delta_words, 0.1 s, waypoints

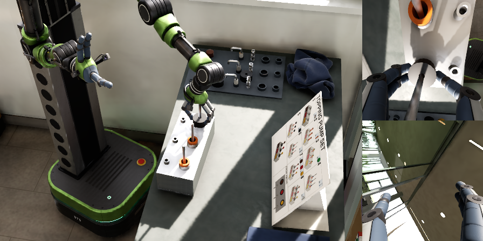R -264 922 1146, 43 -69 -57, -42 -72 56, 126, tips 0 -75 146, 12 74 147, -12 74 147. L 28 1416 1402, 12 99 -6, -91 14 39, 46, tips 0 32 145, 12 -30 146, -12 -31 146. Base. Camera 1551, -2 71 70, 100 3 0

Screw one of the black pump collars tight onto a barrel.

R right 1 tipaway 1t500500500i500500500m500500500 L right 1 away 3 tipaway 1 cw 50 close 14t500483496i500510498m500512498 B500500500
